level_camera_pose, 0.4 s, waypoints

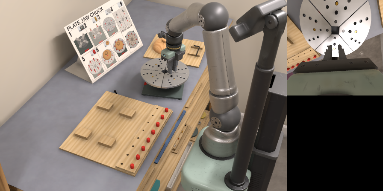R 134 1079 1459, 0 100 0, 73 0 68, 19. Base. Camera 1205, 0 65 76, 100 0 0
R533770615500600500573500568019 B500500500

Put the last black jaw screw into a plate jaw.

R534770615500600500573500568019 B500444499
